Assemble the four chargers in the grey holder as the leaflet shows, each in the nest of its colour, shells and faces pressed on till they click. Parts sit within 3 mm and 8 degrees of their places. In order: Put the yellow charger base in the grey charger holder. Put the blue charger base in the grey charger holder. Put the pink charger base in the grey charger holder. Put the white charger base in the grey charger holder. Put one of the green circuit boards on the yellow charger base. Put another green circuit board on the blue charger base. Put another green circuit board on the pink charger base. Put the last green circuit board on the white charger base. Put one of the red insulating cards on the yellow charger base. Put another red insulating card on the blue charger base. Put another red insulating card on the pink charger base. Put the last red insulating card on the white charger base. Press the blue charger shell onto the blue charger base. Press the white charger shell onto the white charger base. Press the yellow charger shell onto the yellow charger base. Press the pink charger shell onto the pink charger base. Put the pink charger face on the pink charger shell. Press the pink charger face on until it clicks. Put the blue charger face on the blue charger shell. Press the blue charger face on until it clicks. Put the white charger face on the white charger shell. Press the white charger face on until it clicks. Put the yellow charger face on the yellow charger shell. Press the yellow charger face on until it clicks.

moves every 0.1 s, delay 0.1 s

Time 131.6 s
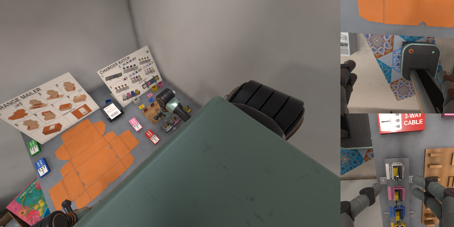C560 R493676339500600500430500571048t500467645i512532646m488532647e551629286 L417669222500600500572500570126t500575645i512426647m488426647e462621158

B518501500
B530501500
B532501501
B522500501
R501501500
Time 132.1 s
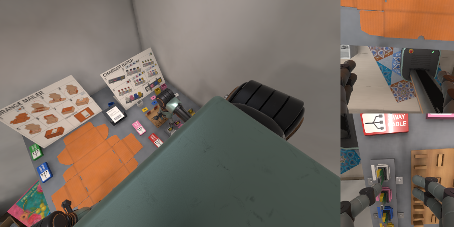C560 R494676339500600500430500571048t500467645i512532646m488532647e553629284 L417670222500600500572500570126t500575645i512426647m488426647e464620156

hold
hold
hold
hold
hold
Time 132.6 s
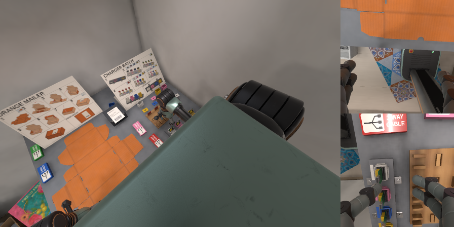C560 R493676340500600500430500571048t500467645i512532646m488532647e550629287 L416669222500600500572500570126t500575645i512426647m488426647e462621159

hold
hold
hold
hold
R500501513500492500500
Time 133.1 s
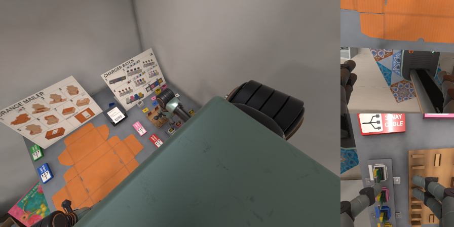C560 R493676339500600500430500571048t500467645i512532646m488532647e551629286 L417669222500600500572500570126t500575645i512426647m488426647e462621158

R502501528500483500500
R503501542500475500500
R503501550500469500500
R503501555500466500500
R503501557500465500500
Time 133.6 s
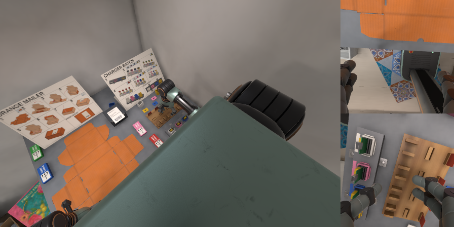C560 R494676357500600500408500540048t500467645i512532646m488532647e551626300 L417669222500600500572500570126t500575645i512426647m488426647e462621158

R503500557501465501500
R503500556501465501500
R504500555501465500500
R503502554501466500500
R503510550501470500500
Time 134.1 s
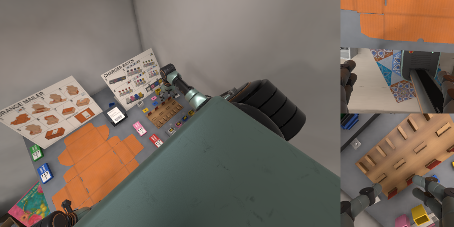C560 R496676389500600499404500473048t500467645i512532646m488532647e541616325 L417669222500600500572500570126t500575645i512426647m488426647e462621158

R502519542501476500500
R501526526501485500500
R501528510
R501521500
R500510499
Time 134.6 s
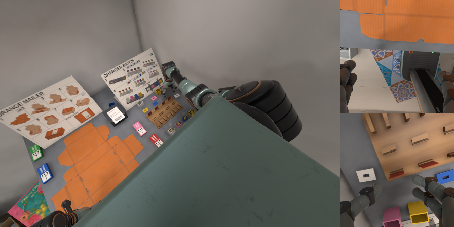C560 R497687401500600499412500452048t500467645i512532646m488532647e531609333 L417669222500600500572500570126t500575645i512426647m488426647e462621158

hold
R500501499
hold
Rt500503500i500498500m500497500
R501506499500499500500t500505500i500495500m500495500
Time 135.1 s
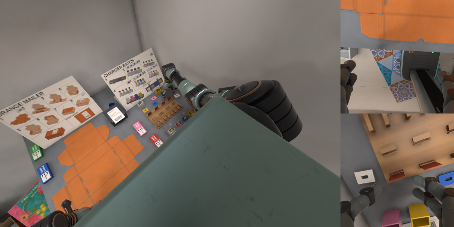C560 R496688401500600500412500452048t500467645i512532646m488532647e530609332 L417669222500600500572500570126t500575645i512426647m488426647e462621158

R501514499t500505500m500495500
R500516499t500505500i500495500m500495500
R500513499t500505500i500495500m500495500
R500508499t500505500i500496500m500495500
Rt500505500i500496500m500495500
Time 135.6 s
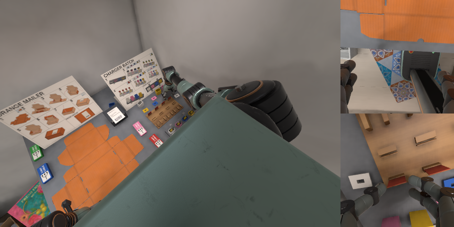C560 R497693401500600500413500451033t500474646i512525646m488525647e528607333 L417669222500600500572500570126t500575645i512426647m488426647e462621158

Rt500505500i500496500m500495500
R501501500t500505500i500496500m500495500
Rt500499500i500501500m500495500
Rt500499500m500495500
Rm500495500
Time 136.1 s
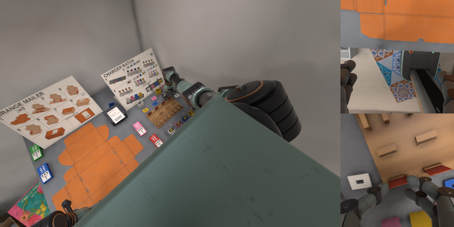C560 R496694401500600500413500451026t500478646i512524647m488518647e527607334 L417669222500600500572500570126t500575645i512426647m488426647e462621158

Rm500495500
Rm500495500
Rm500494500
Rm500494500
Rm500494500
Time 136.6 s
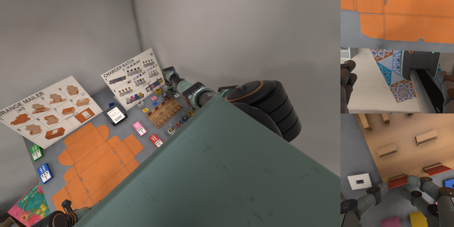C560 R497694401500600500413500451023t500477646i512524647m488510647e527607334 L417669222500600500572500570126t500575645i512426647m488426647e462621158

Rt500502500m500499500
Rt500503499i500499500m500500499
Ri500498500
hold
hold
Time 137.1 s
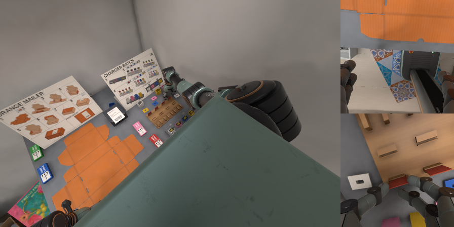C560 R497694401500600500413500451020t500479645i512524647m488507646e527607334 L417669222500600500572500570126t500575645i512426647m488426647e462621158

Rt500501500
R500500500500501500500
R500499500
R500497500500501500500
R501495499
R501493499
R501491499
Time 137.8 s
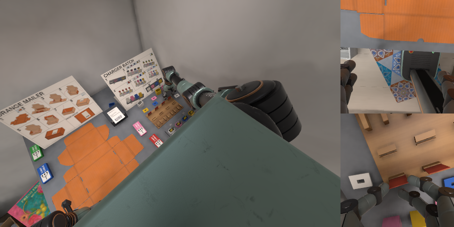C560 R497692401500600500412500452020t500479646i512524647m488508646e528608333 L417669222500600500572500570126t500575645i512426647m488426647e462621158

R500489500
R500487500
R501484499
R505482496
R511482490
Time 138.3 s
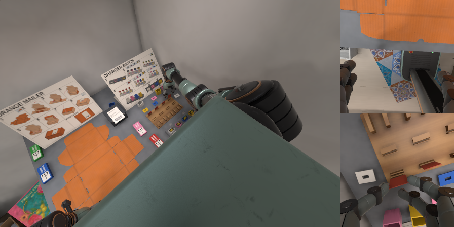C560 R497686401500600500412500452020t500479646i512524647m488508646e531609332 L417669222500600500572500570126t500575645i512426647m488426647e462621158

R524488481
R535495472
R541500468
R541501467
R542501466
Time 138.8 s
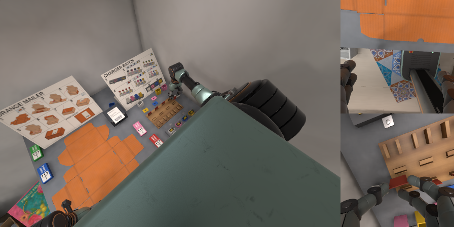C560 R510680391500600500412500452020t500479646i512524647m488508646e552615324 L417669222500600500572500570126t500575645i512426647m488426647e462621158

R541501467499499500500
R540501467
R539502468
R531506474
R520509483
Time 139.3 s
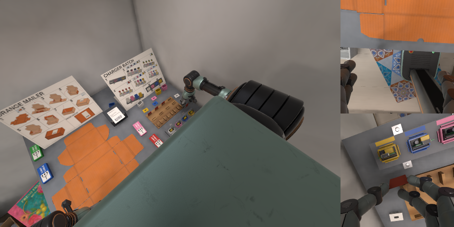C560 R531681374500600500413501451020t500479646i512524647m488508646e583605317 L417669222500600500572500570126t500575645i512426647m488426647e462621158

R510508492
hold
hold
hold
R503501499501501503500
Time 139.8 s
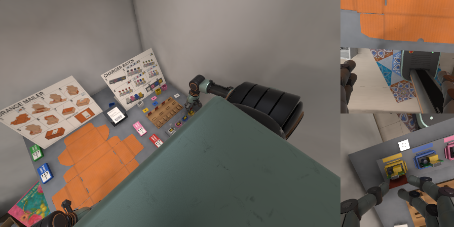C560 R536683370500600500413500451020t500479646i512524647m488508646e589601316 L417669222500600500572500570126t500575645i512426647m488426647e462621158

R505502498502501506500
R504505498502501505500
R501508499
R500509500
R499507500
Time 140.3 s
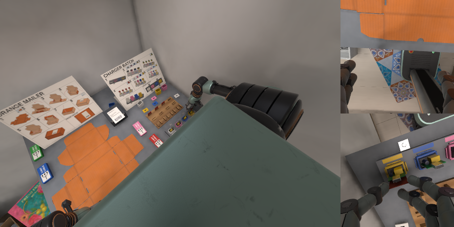C560 R537685370494600502412496453020t500479646i512524647m488508646e592598316 L417669222500600500572500570126t500575645i512426647m488426647e462621158

hold
hold
hold
R500502500
R500505500
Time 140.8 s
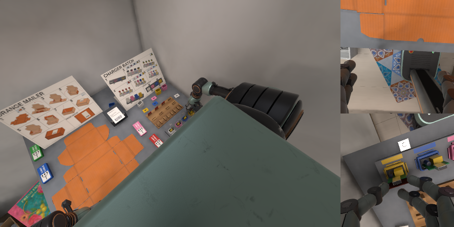C560 R537686370494600502412496453020t500479646i512524647m488508646e591599315 L417669222500600500572500570126t500575645i512426647m488426647e462621158

R500507500
R500506499
R500504499
hold
hold
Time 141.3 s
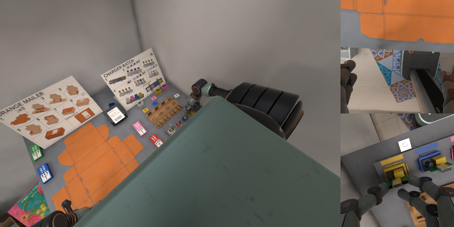C560 R537689370494600502412496453020t500479646i512524647m488508646e590601314 L417669222500600500572500570126t500575645i512426647m488426647e462621158

hold
Rt500501500i500499500
R501500500t500499500i500501500
Rt500498500i500502500m500502500
R500500500t500497500i500503500m500504500
Rt500496500i500504500m500505500
R500498499t500489500i500511500m500520501
R500489499t500491500i500509500m500521501
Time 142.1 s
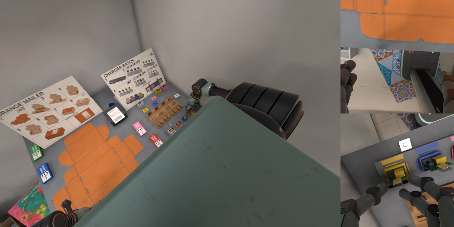C560 R537688370494600502412496453026t500476646i512527647m488511646e590601314 L417669222500600500572500570126t500575645i512426647m488426647e462621158

R499481500i500504499m500517500
R491481503i500499500
R482487506
R470494511500500499500i500498500
R460498516500500498500
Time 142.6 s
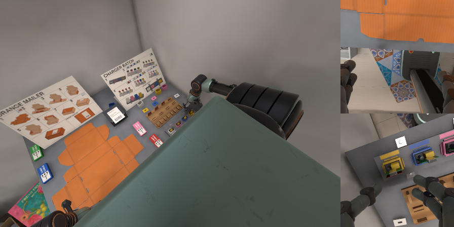C560 R534681371494600502412496453048t500467646i512533647m488531646e590598317 L417669222500600500572500570126t500575645i512426647m488426647e462621158

R454500517
R452500517499499498500
R452501517
R452501517500499498500
R453501517
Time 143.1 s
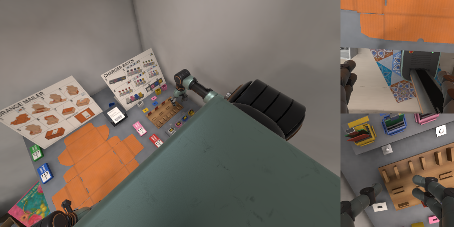C560 R511680379497600500412498452048t500467646i512532647m488532646e563616318 L417669222500600500572500570126t500575645i512426647m488426647e462621158

R453501517500500498500
R454504517
R459509515500500499500
R473516510
R488519505
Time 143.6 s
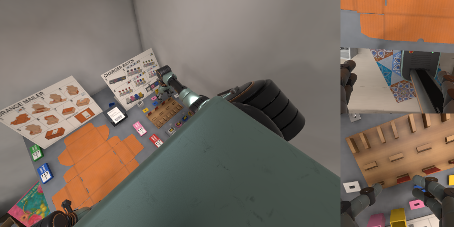C560 R488682388500600500413499452048t500467646i512532647m488532646e533616323 L417669222500600500572500570126t500575645i512426647m488426647e462621158

R498514501501500500500
R500506500
hold
hold
R500508500t500505500i500496500m500496500
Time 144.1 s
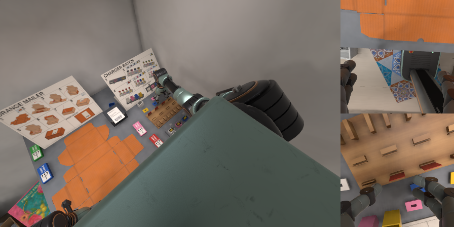C560 R484687389500600500413500451048t500467646i512532647m488532646e527615324 L417669222500600500572500570126t500575645i512426647m488426647e462621158

R500516500i500495500m500495500
R500517499500499500500t500506500i500495500
R501513500t500506500i500495500m500495500
R501507500t500506500i500495500m500495500
Rt500506500i500495500
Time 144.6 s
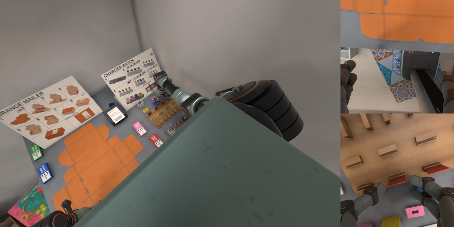C560 R484693389500600500413500451036t500473646i512527647m488527646e526614325 L417669222500600500572500570126t500575645i512426647m488426647e462621158

Rt500506500i500495500m500495500
Rt500506500i500495500m500495500
Rt500500499i500500499
Ri500500499m500495500
Rm500496500
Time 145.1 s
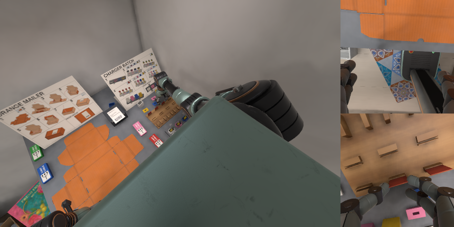C560 R484694389500600500413500451026t500478646i512524647m488519646e525614325 L417669222500600500572500570126t500575645i512426647m488426647e462621158

Rm500496500
Rm500495500
hold
Rt500499500m500495500
Rm500495500
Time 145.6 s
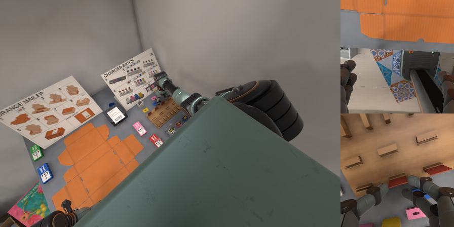C560 R484694389500600500413500451024t500478645i512524646m488513646e525614325 L417669222500600500572500570126t500575645i512426647m488426647e462621158

Rm500495500
Rm500495500
Rm500495500
Rt500501500m500500499
Ri500499500m500501500
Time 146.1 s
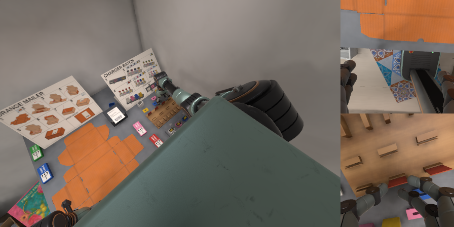C560 R484694389500600500413500451021t500477645i512524646m488507647e525614325 L417669222500600500572500570126t500575645i512426647m488426647e462621158

Rt500504500i500495500m500498500
Rt500504500
Rt500501500i500500499m500501500
Rm500502500
hold
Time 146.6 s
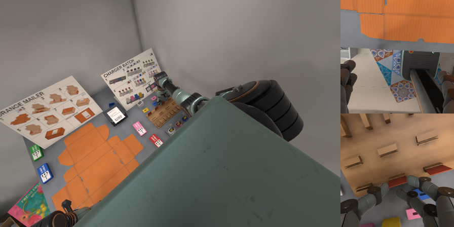C560 R484694389500600500413500451019t500478646i512523647m488505646e525614325 L417669222500600500572500570126t500575645i512426647m488426647e462621158

Ri500498500m500499500
Rm500499500
R500501499500501500500
R500500499500502500500
R500499500
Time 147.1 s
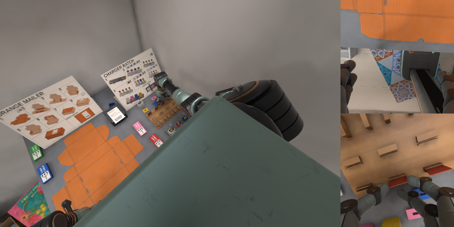C560 R484694389500600500413500451020t500478646i512524646m488506646e525614325 L417669222500600500572500570126t500575645i512426647m488426647e462621158

R500497500
R501495500
R501494499
R501492499
R500489499i500499500
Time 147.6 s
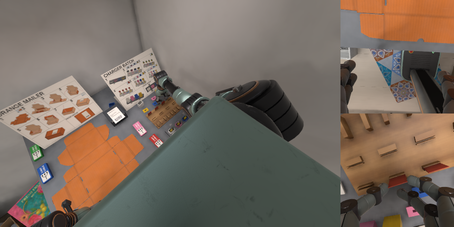C560 R484692389500600500412500452020t500478646i512523647m488506646e526615325 L417669222500600500572500570126t500575645i512426647m488426647e462621158

R501487499
R501485499
R505483496i500498500
R510481491
R523487481
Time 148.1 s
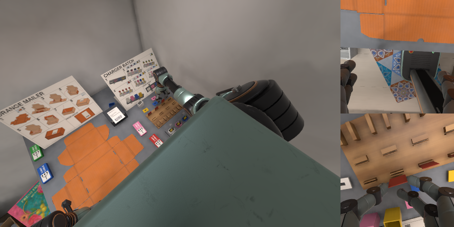C560 R485684389500600500412500452020t500478646i512524647m488506646e529616324 L417669222500600500572500570126t500575645i512426647m488426647e462621158

R534495473500499500500
R541501467
R542501466499499500500
R542501465499499500500
R541501466
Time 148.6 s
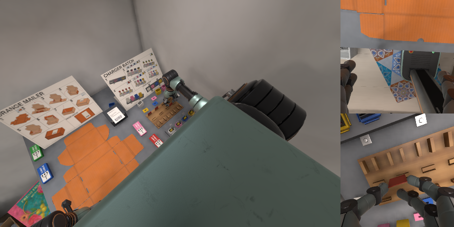C560 R501680376500600501413500451020t500478646i512523647m488506646e552620315 L417669222500600500572500570126t500575645i512426647m488426647e462621158

R541502467500499500500
R539502468
R531506474499499500500
R522509482
R511508491
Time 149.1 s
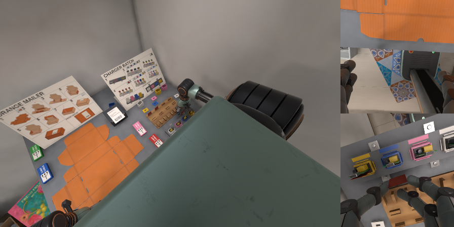C560 R521681360500600501413500450020t500478646i512523647m488506646e580612308 L417669222500600500572500570126t500575645i512426647m488426647e462621158

hold
hold
hold
R501503501499501500500
R501505501497501501500
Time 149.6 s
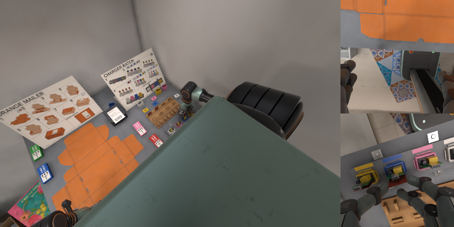C560 R524683358500600500414500450020t500478646i512523647m488506646e583610307 L417669222500600500572500570126t500575645i512426647m488426647e462621158

R501506501
R500507500
R500507500
R500506500
R500504499
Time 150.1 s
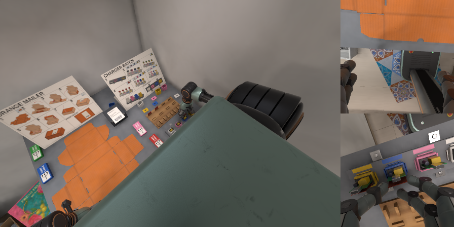C560 R524686358499600497413498450020t500478646i512523647m488506646e582611307 L417669222500600500572500570126t500575645i512426647m488426647e462621158

R500503499
hold
R500501500
hold
R500503500
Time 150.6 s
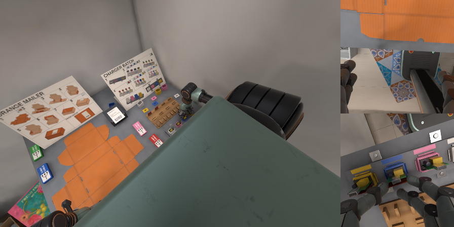C560 R524687358499600497413498450020t500478646i512523647m488506646e581612307 L417669222500600500572500570126t500575645i512426647m488426647e462621158

R500505500
R500507500
R500505500
R500503499
R500501499500501500500
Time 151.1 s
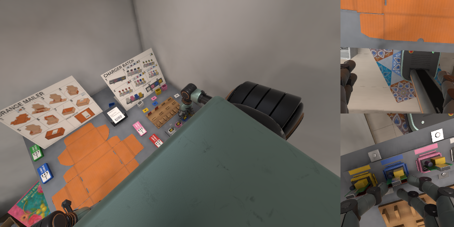C560 R524689358499600497413498450020t500478646i512523647m488506646e580613306 L417669222500600500572500570126t500575645i512426647m488426647e462621158

hold
hold
R500501500
Ri500499500
R500500500t500499500i500501500
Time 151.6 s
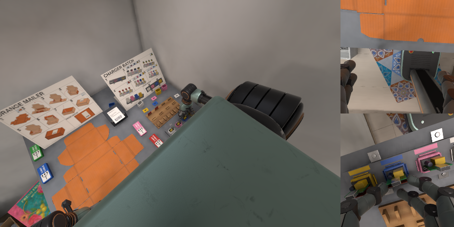C560 R524689358499600497413498451020t500478646i512523647m488506646e580613306 L417669222500600500572500570126t500575645i512426647m488426647e462621158

Rt500498500i500502500m500502500
Rt500497500i500503500m500504500
Rt500496500i500504500m500506500
R500498500t500488500i500511500m500522500
R500489499t500491500i500509500m500523500
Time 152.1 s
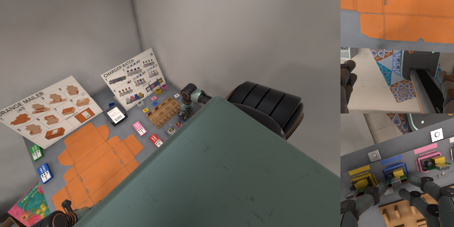C560 R524688358499600497413498451028t500474646i512527647m488511646e580613306 L417669222500600500572500570126t500575645i512426647m488426647e462621158

R498481500t500495500i500504500
R489481504i500499500
R478487508
R464494514501500500500
R452498518
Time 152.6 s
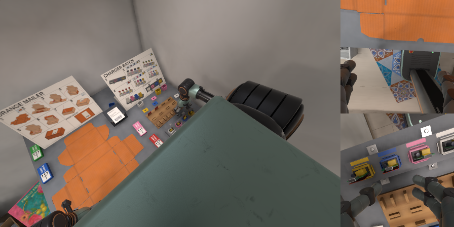C560 R516681361499600498413498451048t500467646i512532647m488532646e574615309 L417669222500600500572500570126t500575645i512426647m488426647e462621158

R446500520501500499500
R445500520
R445500520
R445501520502500500500
R446503520
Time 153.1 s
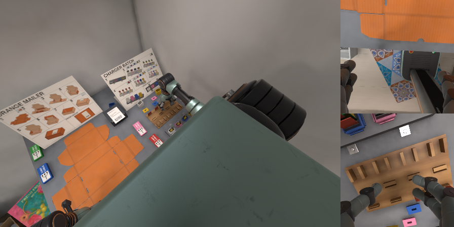C560 R491680371500600498413499451048t500467646i512532647m488532646e546623311 L417669222500600500572500570126t500575645i512426647m488426647e462621158

R450506519
R465514513
R482521506
R495517502
hold
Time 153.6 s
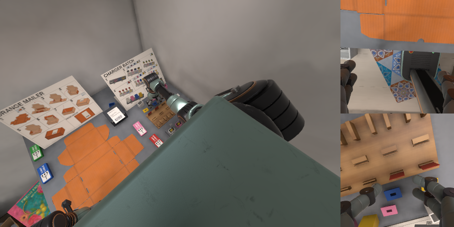C560 R472687377500600499413500451048t500467646i512532647m488532646e522619316 L417669222500600500572500570126t500575645i512426647m488426647e463621158

hold
hold
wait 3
R501501500
hold
R501500500
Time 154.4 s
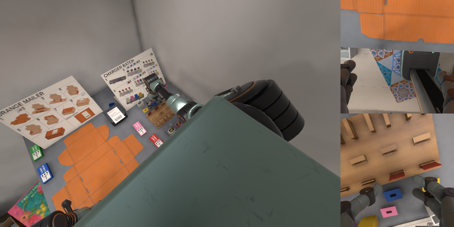C560 R472687378500600500413500451048t500467646i512532647m488532646e522619317 L417669222500600500572500570126t500575645i512426647m488426647e462621158

hold
hold
R500509499t500506499i500494499m500495500
R500516500
R500517500t500505500i500494500m500495500
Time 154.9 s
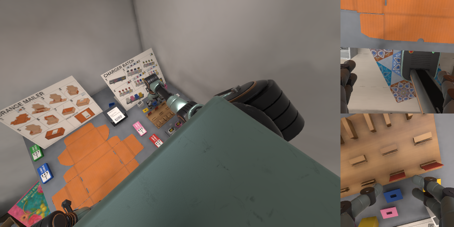C560 R472690378500600500413500451041t500471645i512528646m488529646e521618317 L417669222500600500572500570126t500575645i512426647m488426647e462621158

R500512500t500504500i500495500m500495500
R501508499t500504500i500495500m500495500
R501503499501500500500t500504500i500495500m500495500
Rt500504500i500495500m500495500
Rt500504500i500495500m500495500
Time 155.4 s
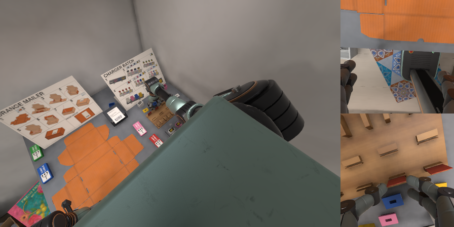C560 R472694378500600500413500451029t500476645i512522647m488523646e520618317 L417669222500600500572500570126t500575645i512426647m488426647e462621158

Rt500499500i500500499m500495500
Rm500495500
Rm500495500
Rm500495500
Ri500501500m500495500
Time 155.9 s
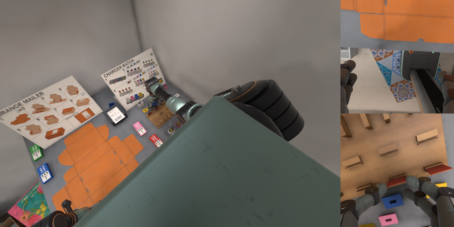C560 R472694378500600500413500451027t500475645i512522646m488516646e520618317 L417669222500600500572500570126t500575645i512426647m488426647e462621158

Ri500501501m500495500
Rm500495500
Rm500495500
Rm500495500
Rm500495500
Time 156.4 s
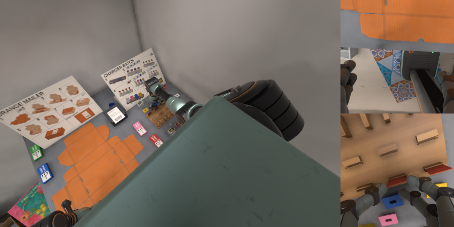C560 R472694378500600500413500451024t500475645i512523647m488509647e520618317 L417669222500600500572500570126t500575645i512426647m488426647e462621158

Rt500501500i500498500m500500499
Rm500501500
Rt500505500i500494500m500498500
hold
Rt500501500i500499499m500500499
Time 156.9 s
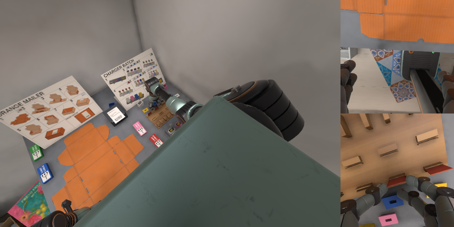C560 R472694378500600500413500451020t500477646i512521647m488506647e520618317 L417669222500600500572500570126t500575645i512426647m488426647e462621158

Ri500499499m500502500
Rt500500499m500502500
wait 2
R500501500500501500500
R500500500500502500500
R500499500
R501497499
